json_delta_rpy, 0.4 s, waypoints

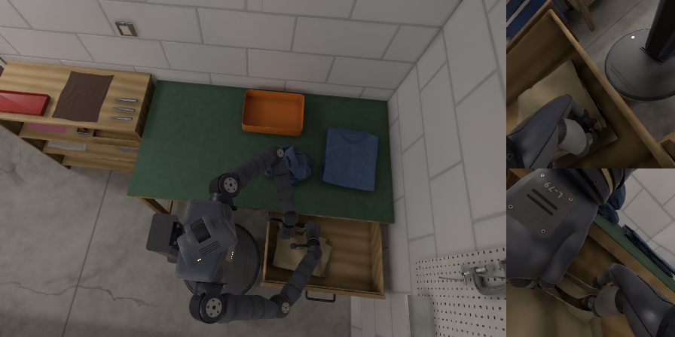R 489 180 691, 0 21 -98, 0 98 21, 0, tips 17 40 125, 21 53 126, 8 51 126, -13 48 122, -28 48 109. L 358 173 691, 0 44 -90, -1 90 44, 0, tips 13 -35 123, 21 -47 125, 3 -48 126, -13 -47 122, -28 -49 109. Base. Camera 223 -147 2361, -3 36 -93, 99 10 0

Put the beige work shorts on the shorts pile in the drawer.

{"right": {"position": {"x": -2.5, "y": 8.9, "z": -2.9}, "rotation": {"roll": 2.0, "pitch": 0.4, "yaw": 0.0}, "thumb": {"thumb_x": 5.5, "thumb_y": 44.1, "thumb_z": -27.4}, "index": {"index_x": -2.9, "index_y": -28.0, "index_z": -14.4}, "middle": {"middle_x": -3.4, "middle_y": -13.3, "middle_z": -7.3}, "ring": {"ring_x": 0.0, "ring_y": 0.0, "ring_z": -0.1}, "little": {"little_x": 0.1, "little_y": 0.7, "little_z": 0.0}}, "left": {"position": {"x": -1.9, "y": 1.7, "z": -4.8}, "rotation": {"roll": 0.5, "pitch": 0.1, "yaw": 0.0}, "thumb": {"thumb_x": 7.5, "thumb_y": -37.3, "thumb_z": -20.6}, "index": {"index_x": -3.5, "index_y": 23.0, "index_z": -13.0}, "middle": {"middle_x": 2.1, "middle_y": 12.7, "middle_z": -7.6}, "ring": {"ring_x": 0.1, "ring_y": -0.6, "ring_z": -0.5}, "little": {"little_x": 0.1, "little_y": 0.1, "little_z": 0.0}}, "base": {"forward": 0.1, "left": 0.0, "turn_left": 0.0}}
